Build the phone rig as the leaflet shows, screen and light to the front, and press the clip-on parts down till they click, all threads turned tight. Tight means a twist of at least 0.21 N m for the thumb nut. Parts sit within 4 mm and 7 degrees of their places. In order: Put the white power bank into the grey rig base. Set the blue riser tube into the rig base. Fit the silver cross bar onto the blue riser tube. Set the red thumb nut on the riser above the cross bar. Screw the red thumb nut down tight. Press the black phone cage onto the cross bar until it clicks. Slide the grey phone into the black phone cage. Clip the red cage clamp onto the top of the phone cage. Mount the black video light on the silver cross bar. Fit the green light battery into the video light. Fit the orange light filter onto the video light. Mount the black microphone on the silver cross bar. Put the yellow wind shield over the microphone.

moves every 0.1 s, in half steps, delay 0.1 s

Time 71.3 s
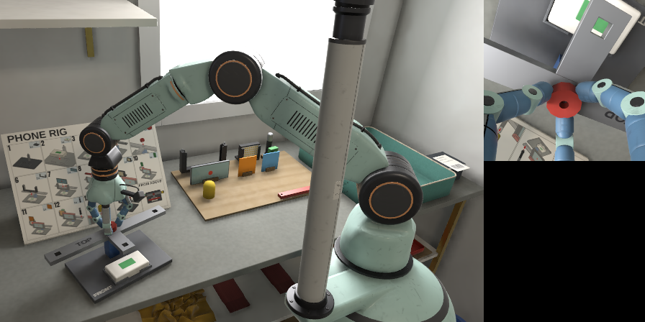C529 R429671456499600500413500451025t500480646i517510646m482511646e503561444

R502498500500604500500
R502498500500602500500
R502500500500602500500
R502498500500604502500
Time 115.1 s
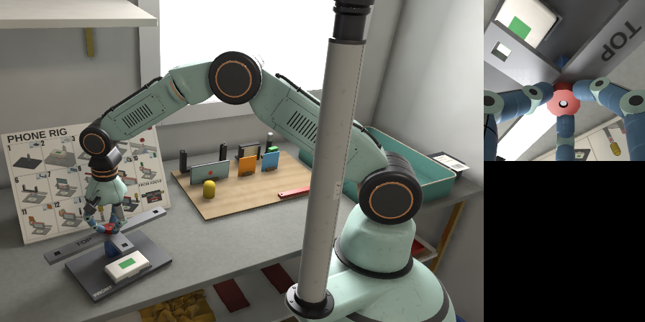C529 R429671455499600500420499560024t500480646i518507645m482512647e502561444

R501500502500520500500
R501500502500520500500i478502491m516482488
hold
Ri477503491m515480488
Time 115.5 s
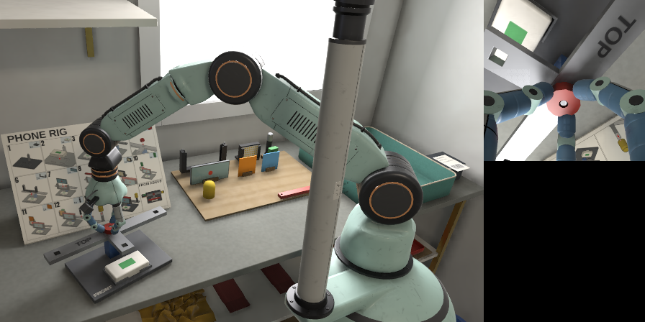C529 R429671455499600500426499567024t500480646i518508646m483512646e503561444

hold
Ri484495492m514480489
R502500500500512500500i488490493
R502500500500526500500
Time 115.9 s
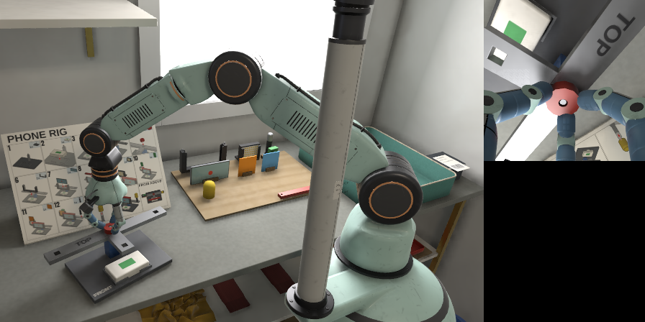C529 R429671456499600500427499568024t500479646i511516645m484512646e503561444

R502500500500536500500i488490493m513480489
R502500499500538500500
R503500497500528500500
Ri486491493m510479490
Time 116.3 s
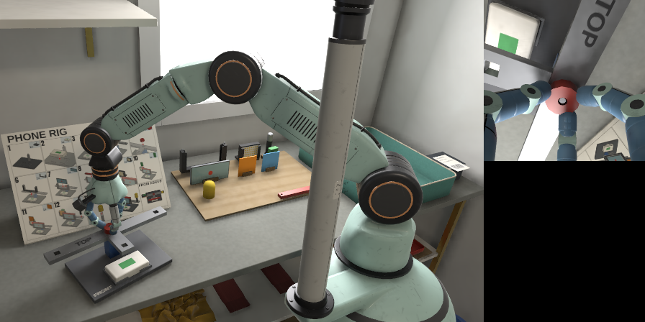C529 R429671456499600500445499583024t500478646i515513645m486512646e503561444

R501500496500506500500
hold
R500500500500500500500
Ri487491493m509478490
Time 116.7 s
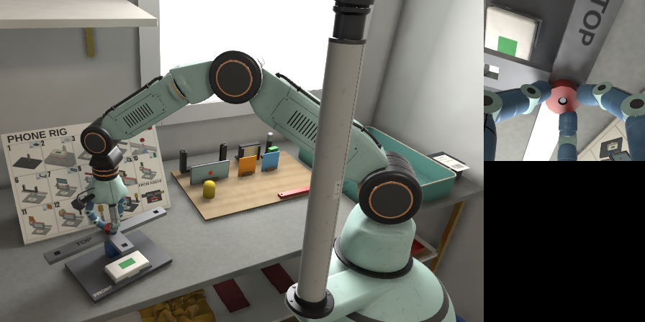C529 R429671456499600500446499584024t500478646i515512646m486512646e503561444

R500500498
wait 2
R500500500500500500500
Rt500517493i487490493m508479491
hold
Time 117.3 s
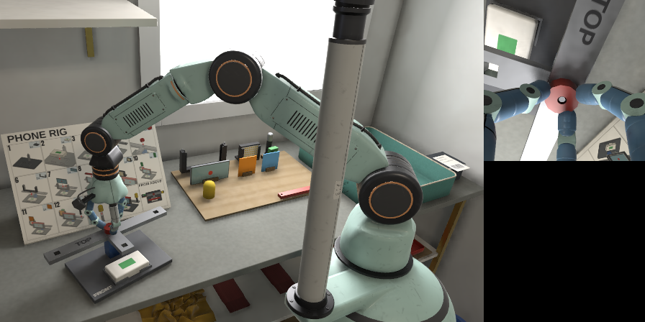C529 R429671457499600500445500584024t500477647i516511646m486511646e503561444

hold
Rt500511496i492493496m507489495
Rt500503499i498499499m501497499
Rt500499500i501501500m499501500
Rt500496500i503502500m496501500
Rt500494500i506503500m491503500
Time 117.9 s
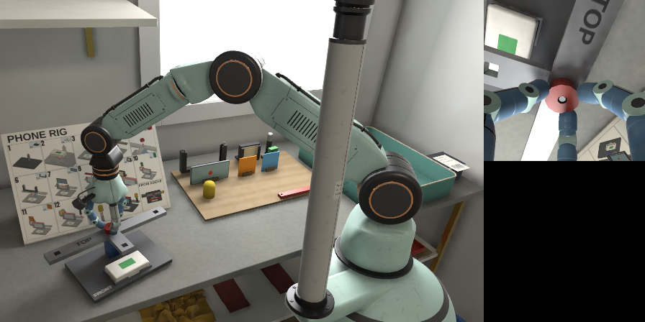C529 R429671456499600500446499584027t500476647i517512646m486513646e503561444

Rt500493500i508503500m489503500
Rt500498500
Ri504501501m496501501
hold
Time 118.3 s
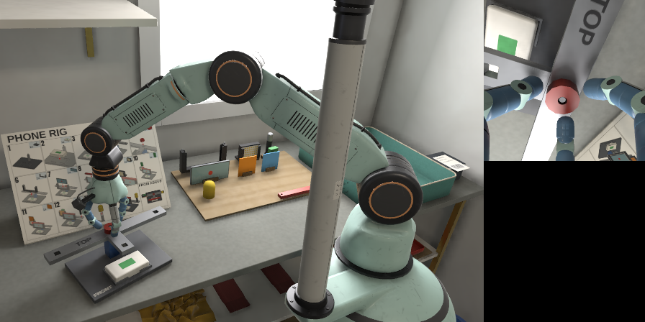C529 R429671456499600500446499584043t500470647i524515646m475515646e503561444

hold
Ri500499500m500499500
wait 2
R513472507501500504500t500505500i495497500m505497500
R530448519504496509500
R557450546510484521500t500505500
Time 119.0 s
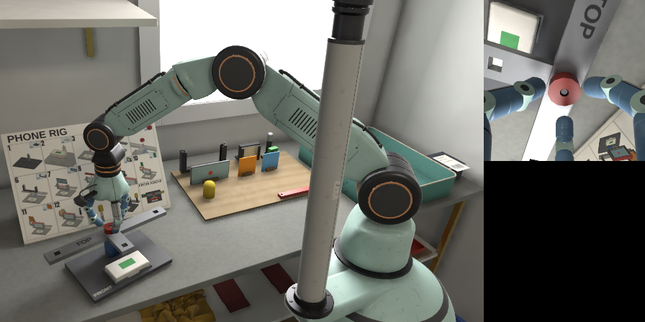C529 R432665458495600501445496583036t500474647i523513647m478513647e507554445

R582470572514474528500t500505500i495497500m505497500
R593484587518466527500t500505500i495497500m505497500
R591494593522460522500t500505500i495497500m505497500
R582498599524454510500t500505500i495497500m505497500
